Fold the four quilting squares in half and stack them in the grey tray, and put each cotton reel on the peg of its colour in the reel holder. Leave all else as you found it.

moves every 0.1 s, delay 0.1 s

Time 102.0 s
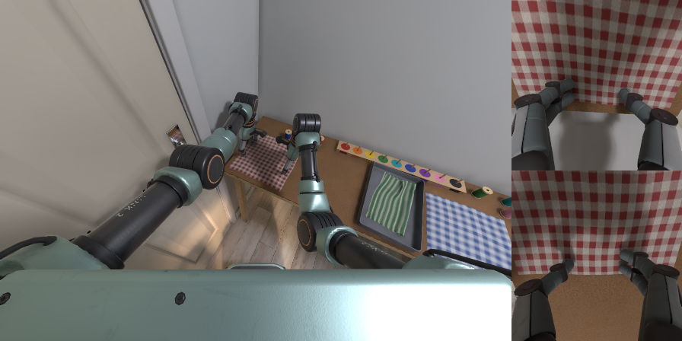C557 R534650357492599506544498590066t500457645i512541647m488541647e541617278 L490651381499600502456501410066t500542646i512459647m488459646e466581305 E500556

Li500499500
R500503500
Rt500502500m500499500
hold
Rt500506500i500495500m500495500 Lt500495500i500505500m500505501
Rt500512500i500488500m500488500 L500505498500500500500t500488500i500512500m500512501
R500504499i500488500 Lm500512500
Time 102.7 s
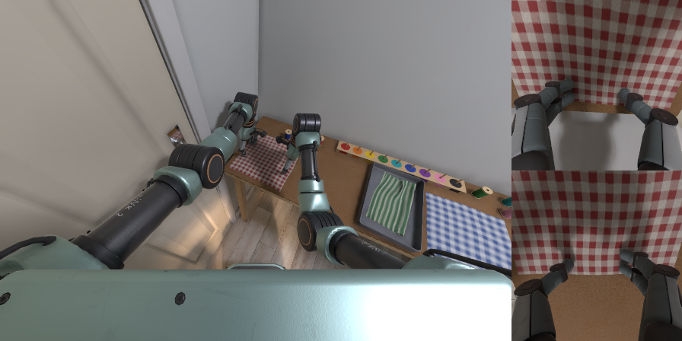C557 R534650357492600506544498590066t500457645i512540647m488541646e542617278 L489651381499600502456501410065t500542646i512459647m488459646e466581305 E500556

Rt500499500i500488500m500488500 Lt500500499i500512500m500512500
R500504500i500488500m500501500 Li500512500m500513500
R500504500i500488500 L500505499499500500500t500503500i500501500m500512500
Rt500507499i500498499m500496499 Lt500498500i500501499m500502499
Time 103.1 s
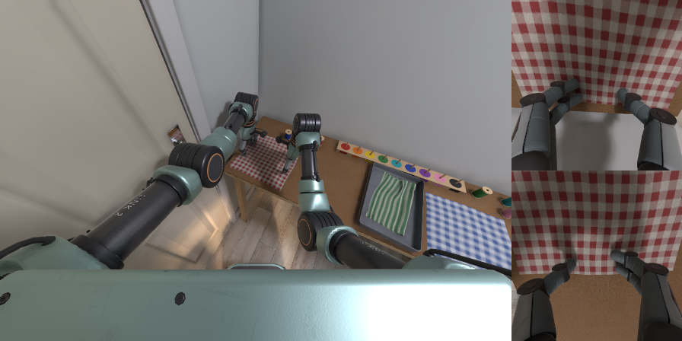C557 R534650357492600506544498590053t500460646i512526647m488535647e542617278 L490650381499600502456502410053t500540645i512467647m488473647e466580305 E500556

Rt500518497i500494497m500488498 L498505495t500486498i500507498m500506497
Rt500527494i500488495m500480496 Lt500476495i500514496m500513495
Rt500527493i500486495m500478496 Lt500472493i500520495m500517494
Rt500519494i500486496m500479496 Lt500478494i500521496m500515496
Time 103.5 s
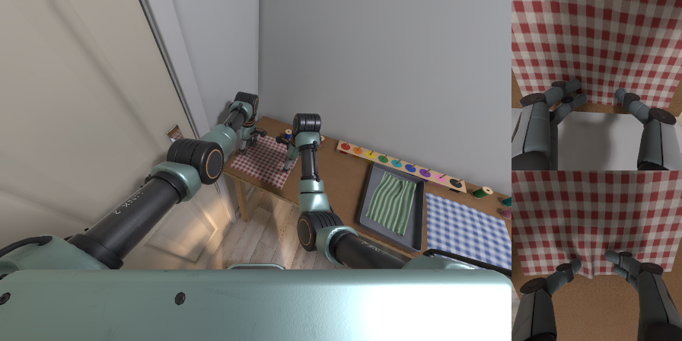C557 R534651357492599506544498590032t500474643i512517644m488530645e542617278 L490651381499600501456501410039t500531644i512470645m488480644e466578306 E500556

R499502497t500512496i500488497m500482496 L498503495t500486496i500518496m500513497
R499502497t500508498i500490498m500485497 L498502495t500490498i500514498m500511499
R499502498t500507499i500491499m500489498 L498502496t500492499i500511498m500509499
R500503499 L498503496t500492498i500509498m500509498
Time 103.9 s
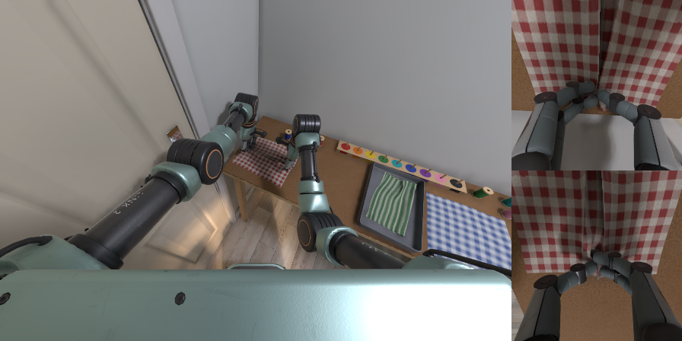C557 R533651357492600506544498590000t500492638i512503641m488509641e541617277 L490652381499600501456501410000t500510639i512490641m488495641e466577305 E500556

Rt500504500i500494499m500496500 L498504496t500493498i500507499m500509498
R500504499t500501502i500496500m500498501 Lt500496500i500505500m500507499
Rt500498503i500498501m500500502 Lt500499501i500502501m500504500
Rt500496503i500500502m500502502 Lt500501502i500501501m500503501
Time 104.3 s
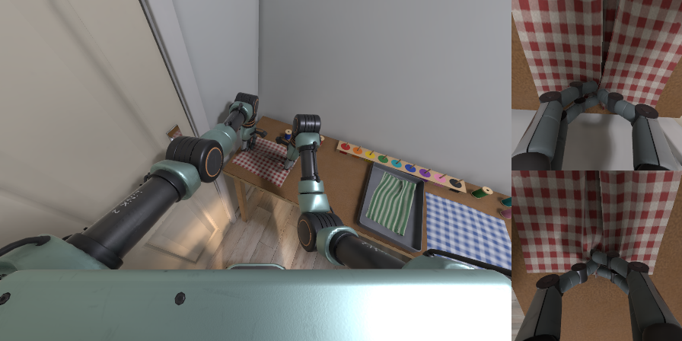C557 R533651357492599507544498590000t500492640i512502643m488507643e542617278 L490651381499600502456501410000t500510641i512493643m488497643e466576306 E500556

Rt500496503 L498506496t500502502i500499501m500501501
Rt500496503i500501502m500503502 Lt500503502i500498501
Rt500495503i500502502m500504502 Lt500504502i500498502m500500501
Rt500497502i500501502m500503502 Lt500503501
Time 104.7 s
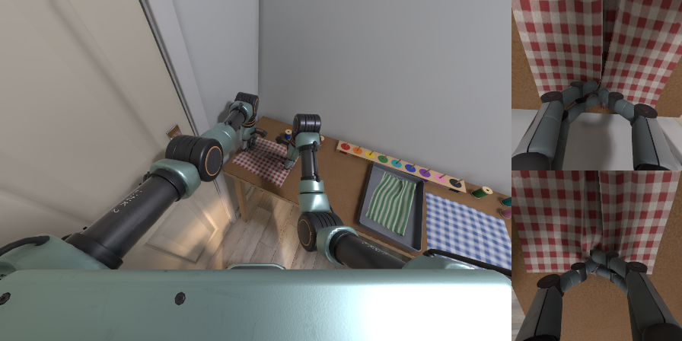C557 R533651358492599507544498590000t500491642i512502644m488507644e542617278 L490651381499600502456501410000t500511642i512493644m488497644e466576307 E500556

R500505498t500502500i500497500m500499500 L498505496t500498500i500503500m500503500
R500504498t500507498i500494498m500495499 Lt500493498i500505498m500506498
R500503498i500494498 L498505496i500506498m500507498
Rt500507497 L498504496t500493497
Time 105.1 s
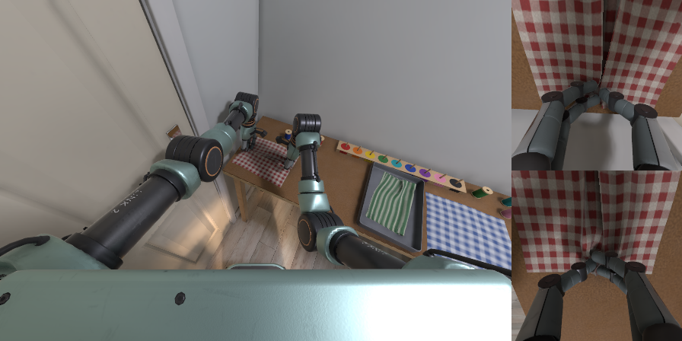C557 R534651357492599507544498590000t500491643i512501644m488506644e542617278 L490651381499600501456501410000t500512643i512493645m488499644e466576306 E500556

Rt500507497i500493497m500495498 Lt500493497
Li500507498m500505498
L498503496
hold
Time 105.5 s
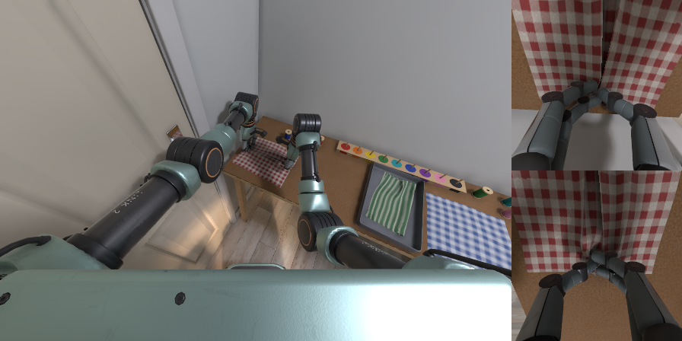C557 R534651357492599506544498590000t500492643i512501645m488506644e542617278 L490651381499600501456501410000t500510643i512493645m488501644e466577306 E500556

Lt500494498
R500502498
Li500507498m500504499
Lt500494498
Lm500504498
Li500507497
Li500508497m500504498
hold
R500499499e500496501 L498500497e500497500
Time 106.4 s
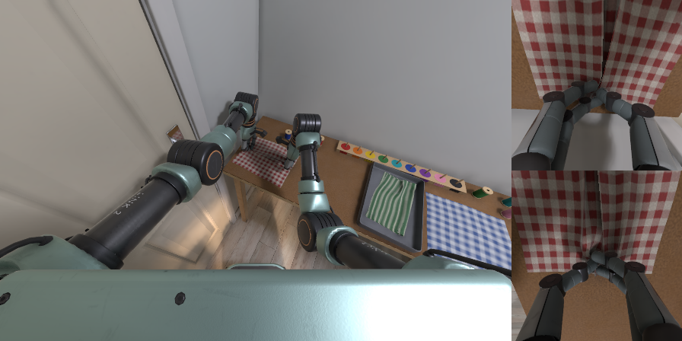C557 R534651357492599506544498590000t500492643i512501645m488506644e542617278 L490651381499600501456501410000t500508643i512494645m488503643e466578305 E500556

R500491499e501488501 L498492497e500489500
R500482499e500481501 L498483497t500494498m500504499e500484499
R500476498t500505498i500495498m500495498e500478501 L499476497e500483499
R499476498e500478502 L500475496t500494498i500504499m500505498e500481499
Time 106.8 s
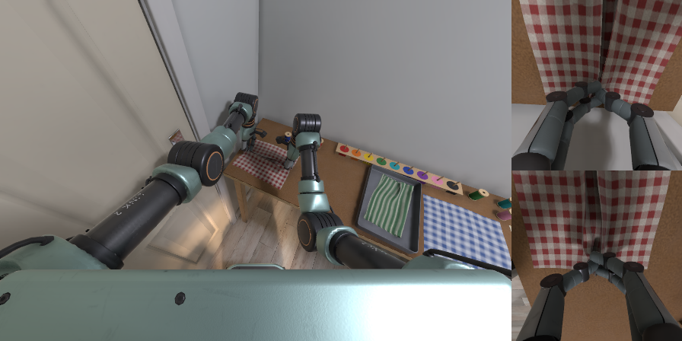C557 R534651356492600506544498590000t500494642i512498644m488505644e542618277 L489651380499600501456500410000t500507642i512498644m488503644e466580304 E500556

R499482499e501479501 L500481496e500476502
R500508499i500494498e502499499 L499508498m500506497e497482507
Re501516502 Lt500494497i500505498m500503497e499514502
hold
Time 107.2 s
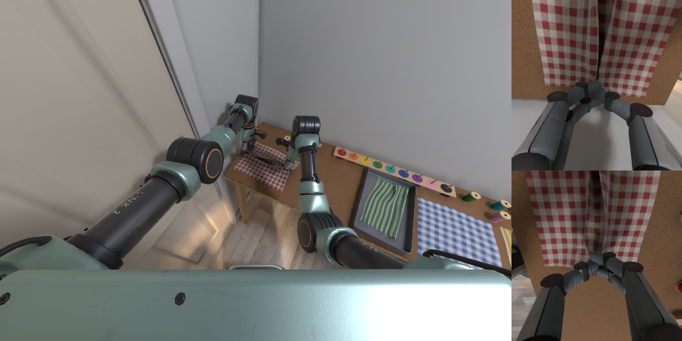C557 R534653356492600505544499590000t500494642i512498645m488505644e542616277 L489653380499600501456500410000t500506643i512499644m488503645e466576306 E500556

hold
Rt500506498i500494497 Lm500503498
Lt500498499i500502499m500501500
Lt500505502i500497502m500496502
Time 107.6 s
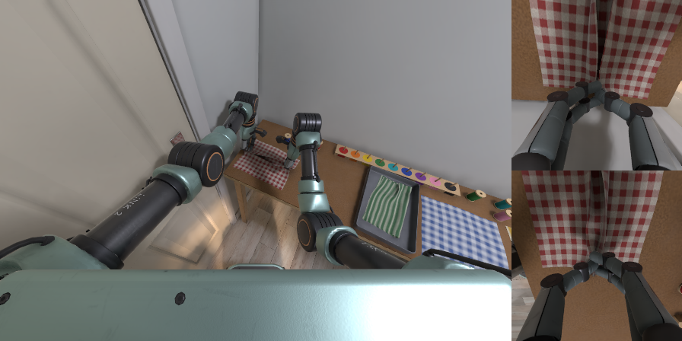C557 R534650356492600506544498590000t500494643i512498645m488504644e541617277 L490650380499600501456500410000t500506642i512499644m488502644e466579304 E500556

Rm500495498 Lm500496502
Rt500506497i500493497 Lt500504501i500498501m500496501
Lm500497501
Rt500506497m500497499 Lt500497499i500502499m500501499
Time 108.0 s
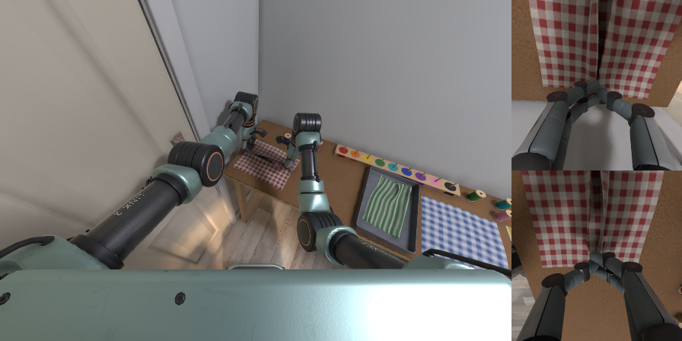C557 R534650356492600506544498590000t500495643i512498645m488502643e541617277 L490651380499600501456500410000t500510644i512496646m488498646e466579304 E500556

Lt500492497i500506497m500506497
Lt500490496i500507497m500508497
Ri500496497 Lm500506497
R500498501t500502499i500501498m500501500 L501498499501500499500t500497499i500501499m500501499
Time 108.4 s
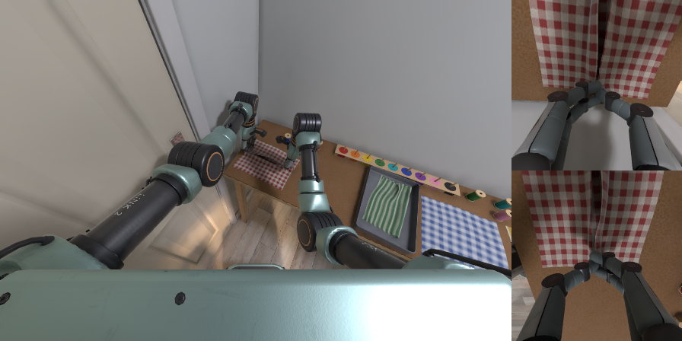C557 R534650356492600506544498590000t500494643i512498645m488502643e541617277 L490651380499600501456500410000t500507643i512499645m488500645e466579304 E500556

R500497503501500499500t500495501i500510500m500508502 L502496500502500498500t500505501i500492501m500491501
R501496505501500498500t500489503i500515502m500512503 L504495501503500497500t500510502i500487502m500486502
R500495506501500497500i500515503m500511503 L506494501503500496500t500509502i500488502m500487502
R500494508501500497500i500510502 L508493502503501495500m500492501
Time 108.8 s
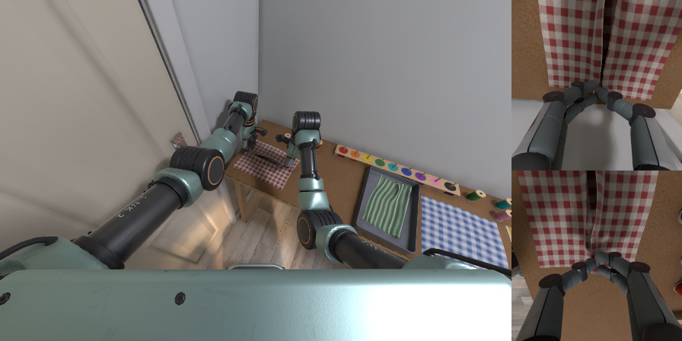C557 R534649358494600507544497590004t500488644i512509646m488510646e541616278 L491649381502600504456505410005t500513644i512491646m488490646e466582303 E500556

R500494508501500497500 L508494503504501494500t500502501
R501494508501500497500i500501500 L508493504505500494500
R501494508501500497500 L508493504504500495500
R501495508501500497500 L508494504504501495500
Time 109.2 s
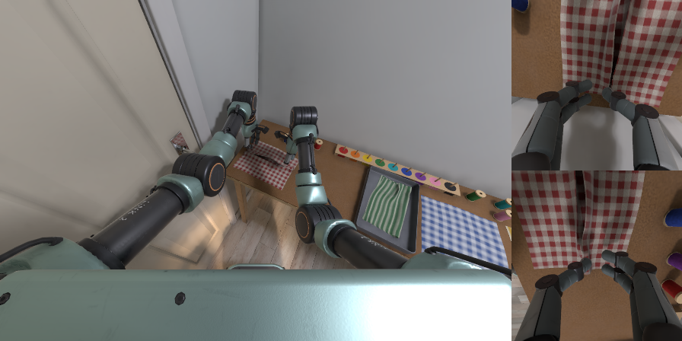C557 R534647362499600508544494590014t500484646i512515647m488514647e540614281 L495647384511599510456513411014t500516645i512485647m488485647e466585301 E500556

R501495507501500497500 L507494503503501495500
R500496505501500498500 L506496502502500496500
R500497504501500498500 L504496502502500497500
hold
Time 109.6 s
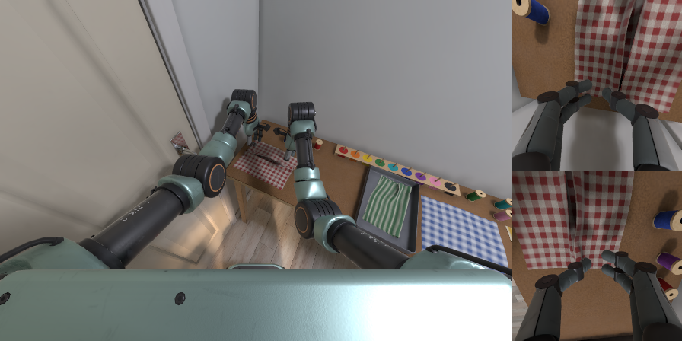C557 R535646365502600509544491590014t500484646i512515647m488515647e539611284 L498645386517598514457520412014t500516645i512485647m488485647e466586301 E500556

hold
hold
R500501499 L499501498
R500507499e501508501 L499508498e500507501
R500515499e501516501 L500515498e500516501
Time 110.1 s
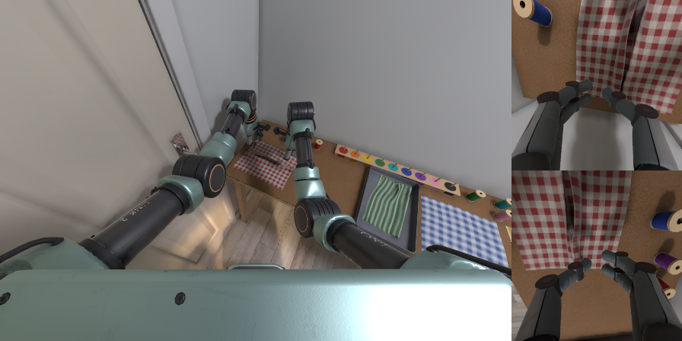C557 R535646366503599510544490589014t500484646i512515647m488515647e539611284 L499645386518597514457521412014t500516645i512485647m488485647e466586301 E500556

R500518499e501519502 L500518498e500518501
R500514499e501515502 L500514499e500514501
R500508499e501509501 L500507499e500506501
hold
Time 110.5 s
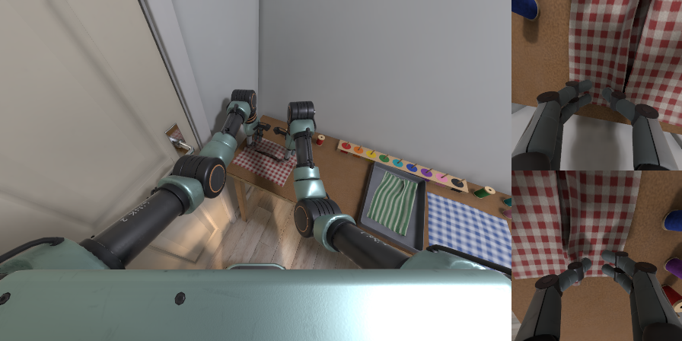C557 R535645366503600509544490589014t500484646i512515647m488515647e539610284 L499645386518597514457521412014t500516645i512485647m488485647e466586301 E500556

hold
hold
L499500498
hold
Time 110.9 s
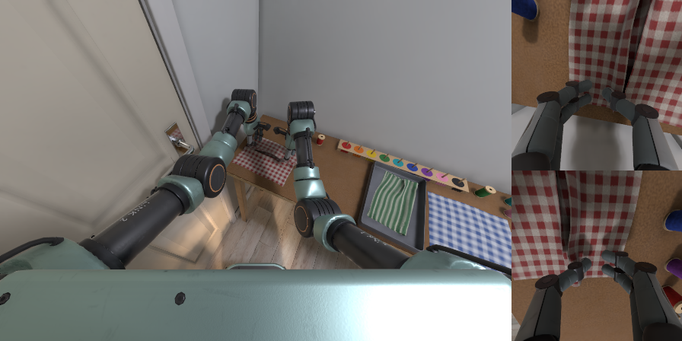C557 R535645366503600509544490589014t500484646i512515647m488515647e539611285 L499645386518597514457521412014t500516645i512485647m488485647e466586301 E500556

hold
R500500499 L500500498
R500501499 L500501498
R500502499 L500501499
R500502499 L500501499
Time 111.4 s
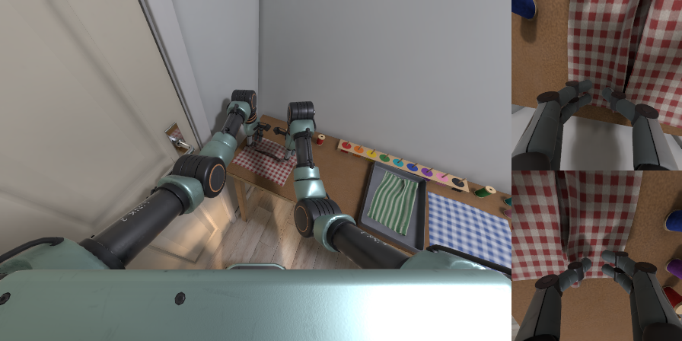C557 R535646366503600509544490589014t500484646i512515647m488515647e539611284 L499645386518597514457520412014t500516645i512485647m488485647e466586301 E500556

R500502499 L500501499
R500501499 L500501499
R500501499 L500501499
R499501499
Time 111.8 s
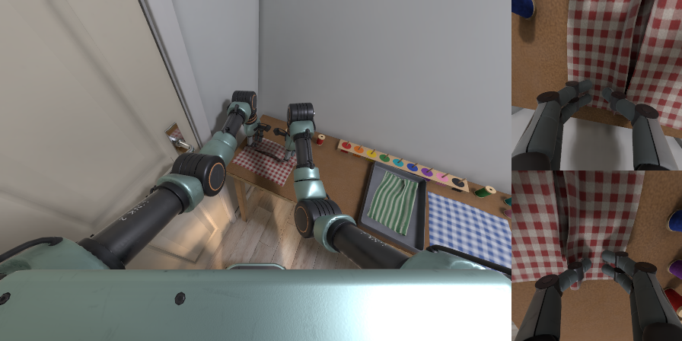C557 R535647366503600509544490589014t500484646i512515647m488515647e539611284 L499647387518597514457521412014t500516645i512485647m488485647e466585302 E500556

R499501499 L499501498
R500501499 L499501498
R500502500 L500501498
L500500499
